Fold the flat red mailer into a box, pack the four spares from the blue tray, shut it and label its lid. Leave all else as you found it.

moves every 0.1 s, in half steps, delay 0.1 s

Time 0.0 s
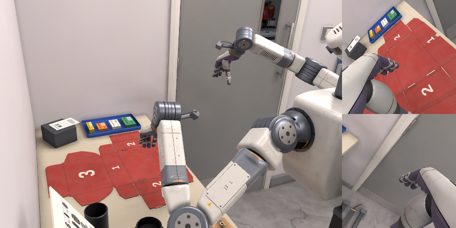C525 R565606576500600500462500593096t515488623i521606624m504606625r487607622l472604602e652588553 L496643475500600500538500407096t515512623i521394624m504394625r487393622l472396602e517641386

hold
R500496500 L500496500
R500488500e500488500 L500488500e500488500
R500476500e500474500 L500476500e500474500
R500462500e500462500 L500462500e501462499
R500452500e500454500 L500452500e499454501
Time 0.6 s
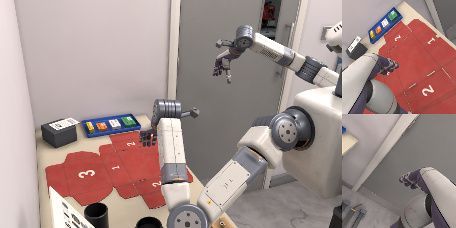C525 R565603576500600500462500593096t515488623i521606624m504606625r487607622l472604602e652586553 L496640475500600500538500407096t515512623i521394624m504394625r487393622l472396602e517639386

R500440500e499446499 L500442500e494448503
R500446500e499448499 L500446500e496450501
R500452500e500454500 L500452500e499454501
R500456500e500456500 L500454500e500454500
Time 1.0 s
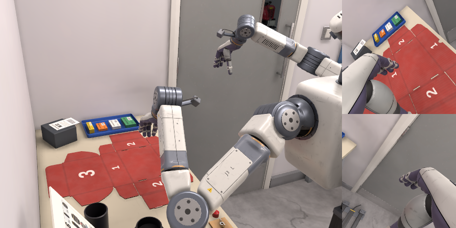C525 R565593576500600500462500593096t515488623i521606624m504606625r487607622l472604602e652576553 L496630475500600500538500407096t515512623i521394624m504394625r487393622l472396602e516630386

R500454500e500454500 L500454500e500454500
R500452500e500454500 L500452500e500454500
R500452500e500452500 L500452500e500452500
R500452500e500452500 L500452500e500452500
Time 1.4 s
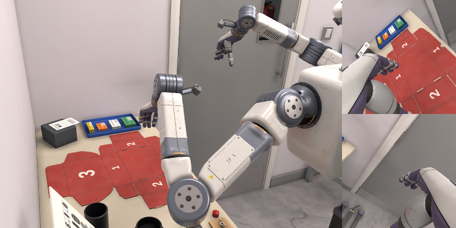C525 R565584576500600500462500593096t515488623i521606624m504606625r487607622l472604602e652567553 L496621475500600500538500407096t515512623i521394624m504394625r487393622l472396602e516621386

R500454500e500454500 L500454500e500454500
R500454500e500454500 L500456500e500454500
R500456500e500454500 L500456500e501454499
R500456500e501454501 L500456500e501454499
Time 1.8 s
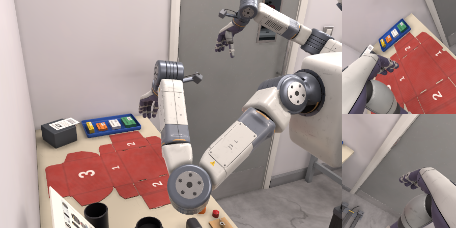C525 R565574576500600500462500593096t515488623i521606624m504606625r487607622l472604602e652556553 L496611475500600500538500407096t515512623i521394624m504394625r487393622l472396602e516609386

R500456500e500454500 L500454500e500454500
R500456500e500456500 L500456500e500456500
R500458500e500458500 L500456500e500456500
R500462500e501460501 L500464500e504460499
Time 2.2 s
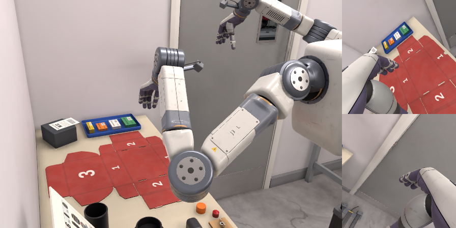C525 R565566576500600500462500593096t515488623i521606624m504606625r487607622l472604602e652549553 L496603475500600500538500407096t515512623i521394624m504394625r487393622l472396602e516603386

R500474500e503468503 L500474500e507468496
R500486500 L500488500e506482497
hold
hold
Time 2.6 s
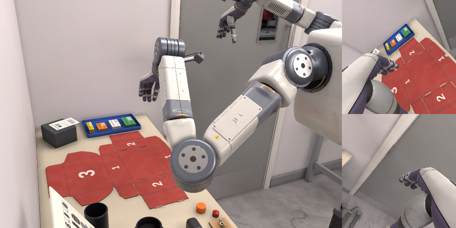C525 R565561575500600500462500593096t515488623i521606624m504606625r487607622l472604602e652543553 L496598474500600500538500407096t515512623i521394624m504394625r487393622l472396602e517596386

hold
hold
hold
B500500501
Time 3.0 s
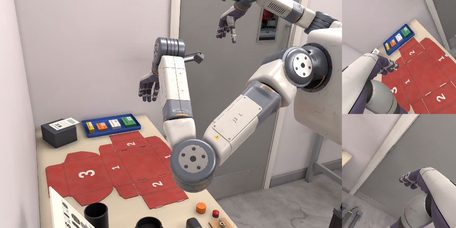C525 R565561576500600500462500593096t515488623i521606624m504606625r487607622l472604602e652543553 L496598475500600500538500407096t515512623i521394624m504394625r487393622l472396602e517596386

B502500506
R500500500 B505500514
B508500523
B511500531
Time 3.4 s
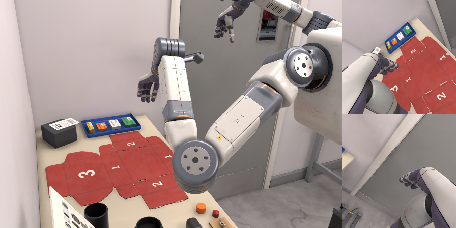C525 R561561575500600500460500592096t515488623i521606624m504606625r487607622l472604602e650543554 L495598472500600500540500408096t515512623i521394624m504394625r487393622l472396602e517596384

B514499538
B516499545
B519499552
B522497559
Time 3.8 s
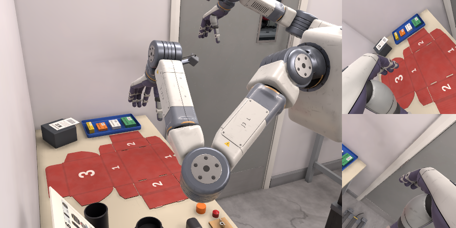C525 R543561571500600500449500586096t515488623i521606624m504606625r487607622l472604602e635543560 L490598461500600500551500414096t515512623i521394624m504394625r487393622l472396602e522596377

B524496564
B527495570
B529492575
B531490579
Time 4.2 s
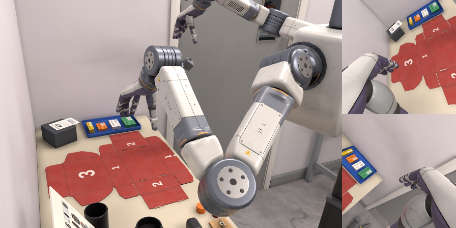C525 R516561561500600500434500575096t515488623i521606624m504606625r487607622l472604602e610543568 L484598444500600500566500425096t515512623i521394624m504394625r487393622l472396602e531596368

B532489582
B533486585
B532483586
B531481586
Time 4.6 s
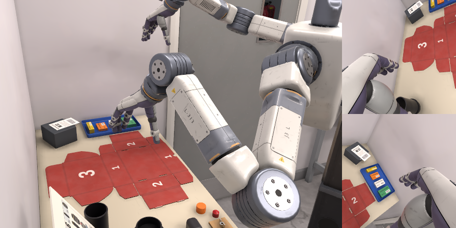C525 R484561543500600500416500555096t515488623i521606624m504606625r487607622l472604602e569543574 L485598421500600500584500445096t515512623i521394624m504394625r487393622l472396602e553597359

B530479587
B529477586
B527476586
B525475584
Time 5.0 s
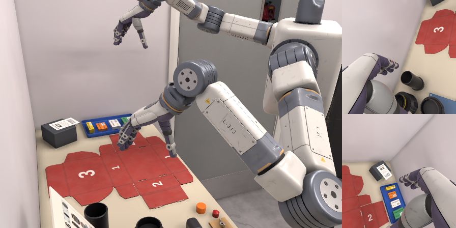C525 R464561520500600500405500532096t515488623i521606624m504606625r487607622l472604602e539543571 L496598403500600500595500468096t515512623i521394624m504394625r487393622l472396602e577597360

B522475580
B519475577
B516477573
B514478569
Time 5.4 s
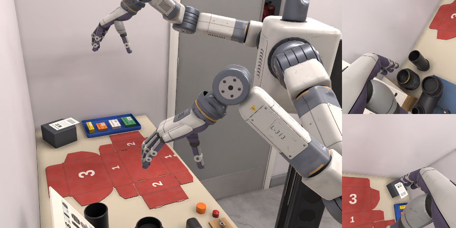C525 R454561498500600500401500510096t515488623i521606624m504606625r487607622l472604602e515543564 L511598390500600500599500490096t515512623i521394624m504394625r487393622l472396602e600597366

B511479563
B509481556
B507483549
B505486542
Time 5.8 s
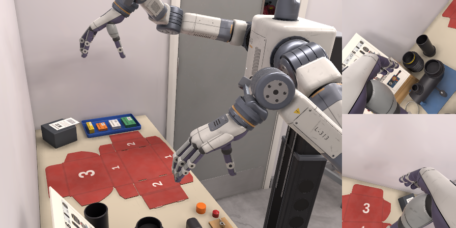C525 R452561482500600500400500495096t515488623i521606624m504606625r487607622l472604602e504543557 L525598384500600500600500505096t515512623i521394624m504394625r487393622l472396602e614596373

B504489535
B503491528
B501494519
B501496511
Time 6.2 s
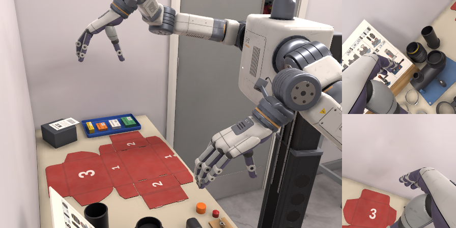C525 R453561471500600500401500485096t515488623i521606624m504606625r487607622l472604602e496543550 L535598380500600500599500515096t515512623i521394624m504394625r487393622l472396602e627596380

hold
hold
hold
hold
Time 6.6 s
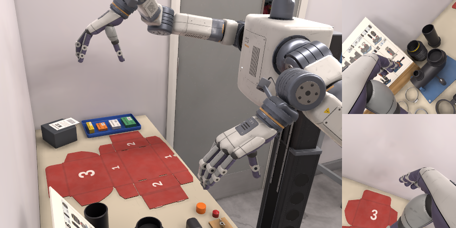C525 R453561470500600500401500484096t515488623i521606624m504606625r487607622l472604602e495543550 L536598380500600500599500516096t515512623i521394624m504394625r487393622l472396602e627596380

hold
Lt502492501i501493497m500510500r500506501l500507504
Lt503487502i502495498m500513501r499513503l498511505
Lt504471503i502495498m499513501r497514502l497512505
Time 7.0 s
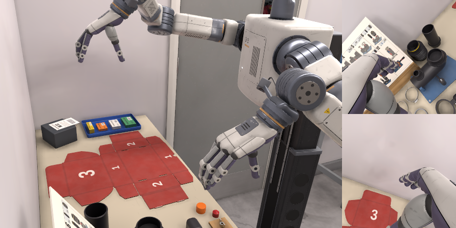C525 R453561470500600500401500484096t515488623i521606624m504606625r487607622l472604602e495543550 L536598380500600500599500516096t516507624i522392623m504400625r487397622l472400605e627596380

Lt502471502i502495498m499513500r496514502l497512504
Lt503468497i501495498m500513499r498514501l498512503
Lt503468492i501495497m501513498r500513500l499512503
Lt504470489i501495497m501513497r501513499l499512502
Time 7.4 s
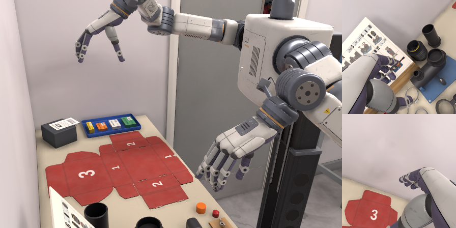C525 R453561470500600500401500484096t515488623i521606624m504606625r487607622l472604602e495543550 L536598380500600500599500516047t521465623i524386621m504419625r484418625l468418611e627596380

Lt504472485i501495497m501512497r502513498l501512501
Lt504475482m500512496r502513498l502511500
Lt504478480i500495497m500512495r502512497l504511499
Lt503482482i500495497m500511495r501512496l504511499
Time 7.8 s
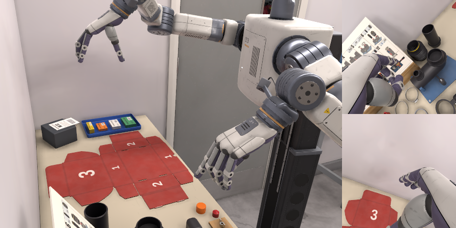C525 R453561470500600500401500484096t515488623i521606624m504606625r487607622l472604602e495543550 L536598380500600500599500516005t526431602i524385620m504436620r486435622l470434611e627596380

Lt502486485i500495497m501511494r501512496l504510498
Li500495497m501510494r501511495l504510497
R498518521500498500500 L491512514499502499500i500495497m500510493r502511494l504510497
R496548562500492497500 L477532536499508496500t497499498i501495497m500509493r502511494l504510496
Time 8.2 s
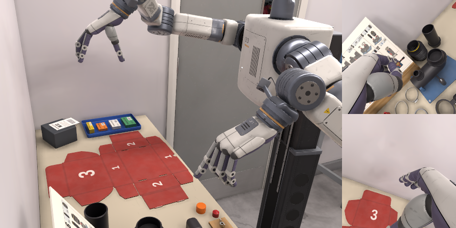C525 R453561470500600500401500484096t515488623i521606624m504606625r487607622l472604602e495543550 L536598380500600500599500516000t529418589i524384620m505448613r488449617l475445609e627596380

R493576599501488496500 L464550560499512493500t495499498i501495497m500509492r502510493l503510496
R490588616501488496500 L457554570497514491500t496500499i501495497m501508492r501510493l505509495
R491588614501488496500 L455556571497514491500t497500500i501495497m501507492r501509492l506508495
R493588610503488494500e524556616 L458556569497514491500t498501501i501495497m500507491r501509492l507508495
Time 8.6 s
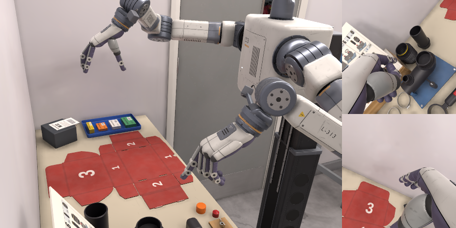C525 R452575488502600501403502477096t515488623i521606624m504606625r487607622l472604602e494553567 L529607391505600498600495508000t524418588i524382618m505459603r490462608l474456605e625593377

R496586607503486494500e532548614 L459558567500514492500t498502502i501495497m500506491r501508491l507508494
R496586607501486496500e539546609 L459556567500514492500t499503503i500495497m500506491r501507491l507508494e437418452
R494582603501488496500e544542597 L461554563499512493500t500502503i500495497m500505491r501507491l507507494e429412455
R493572590501490496500 L468546553499510493500t503499499i500495497m500504491r501506491l506504495e435454474
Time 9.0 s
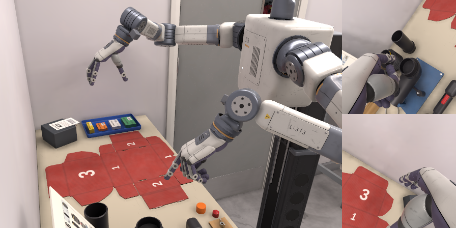C525 R451593511505600503405505468096t515488623i521606624m504606625r487607622l472604602e502565593 L521619406512599496599488498000t523420591i525376615m506468589r491474595l480467597e612577367

R495560578501492496500 L471540545500508494500t505497495i500495496m500503491r501504492l505502496e443524499
R496562576501490496500 L471542548500510494500t505497496i501495496m500502493l504501497e442582520
R496570588501488496500 L467550555499512493500m500500495r500500495l504500497
R494582603501488496500 L462558564497516491500m500499496r500500496l504500497
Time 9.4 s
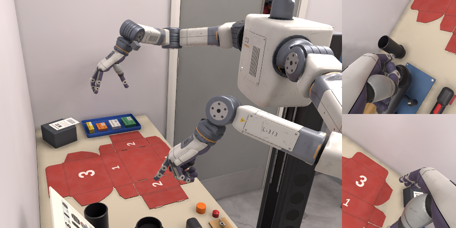C525 R450606527507600504408509461096t515488623i521606624m504606625r487607622l472604602e510570606 L515628415515599495598484492000t528417587i525373613m506471579r492477586l482470593e600587369

R491586612501488496500 L458560569497518489500i500495496m500498496r500500496l504500497
R491588614501488496500 L459558567496522487500m500498496r500500496l505500496
R493588610501488496500 L462556562497522486500i500495496m500498496r500500496
R494590606501488496500 L467554555497524486500i501495496m500498497r500500496l505500496
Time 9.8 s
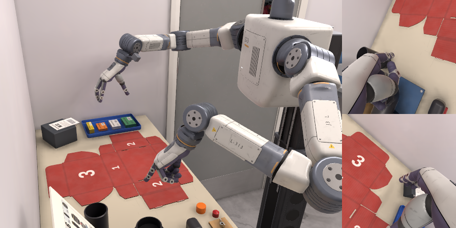C525 R448621546510599506411511455096t515488623i521606624m504606625r487607622l472604602e519573616 L508638426522597491595477481000t528417587i525370611m506469575r492476582l483470590e588600376

R494594600501488496500 L468554553496526484500m500498497r499500496l505500496
R494600586500490497500e529510522 L468554550496528484500i500496496m500498497r499499496l505500496
R496608562e518522507 L467556552496530482500i500496496m500498497r499499496l505500496
R497610534500496500500e509532494 L468556550496530482500i500496496m500498497r500499496l505500496
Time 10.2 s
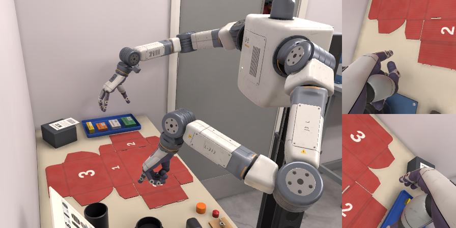C525 R447642566512599507415514448096t515488623i521606624m504606625r487607622l472604602e528577623 L501649437531593483586465463000t528417587i526366608m506466570r492475576l483471587e572610388

R500614511e499542482 L468556550495532480500m500498497r500499496l505500496
R499594501 L475546541496528484500i501496496m500497497r499499496l505500496
R501556499 L487526524499516490500i501496496r499499496l505500496
L497508508i501496496m500497498r499498497l504500496
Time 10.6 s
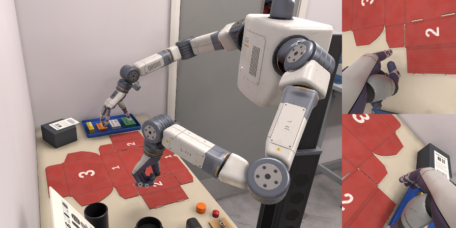C525 R447660567512599507416514448096t515488623i521606624m504606625r487607622l472604602e527584619 L497658444538589474574454450000t528417587i526363605m506462566r492473571l484472584e562612397

Li500496496m500497498r499498497l504500496
L501500499i500496495r499498497l504500496
Li500496495r500498497l503500496
Li500496495r500498497l503500496
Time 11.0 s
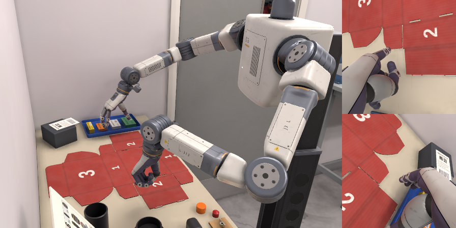C525 R447660567512599507416514448096t515488623i521606624m504606625r487607622l472604602e527584619 L497658445538589475574455450000t528417587i526360601m506459564r491470567l484472580e562613397

Lr500498497l503500496
L499500499r499498497l502500496
Li501496495r499498497
Lr499498498l501499497
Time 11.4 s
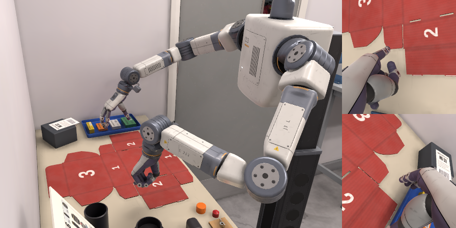C525 R447660567512599507416514448096t515488623i521606624m504606625r487607622l472604602e527584619 L497658444538589475574455450000t528417587i526358599m506459564r491468563l484472576e562613397

Li501496495r499497498l501499497
Li500498497r500497498l501500497
R500504500 L501504501i500499499r500497498l501500496
R506534497 L507534499i500501501r500498498l500500497
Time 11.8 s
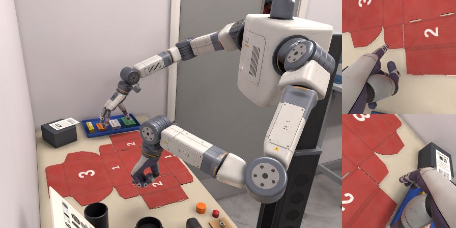C525 R447660567512599507416514448096t515488623i521606624m504606625r487607622l472604602e527584619 L497658444538589475574455450000t528417587i527354594m506459564r491463560l484472572e562613397

R511568495 L514568497i500502503l500499497
R513578496 L513576496i500502502l500499497
R506560500 L507560499l500499497
R501544501 L501544499i500498497l500499497
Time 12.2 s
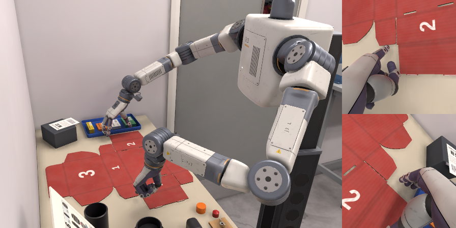C525 R449671567512599507416514448096t515488623i521606624m504606625r487607622l472604602e527588617 L498669444538589475574454450000t528417587i527357598m506459564r491462558l483471568e565615398

R503536500 L503538500i500496495l500499497
R514524495 L511526503l501499497
R527510488 L521512507l501499497
R541506485 L531504506i502497495l500498497
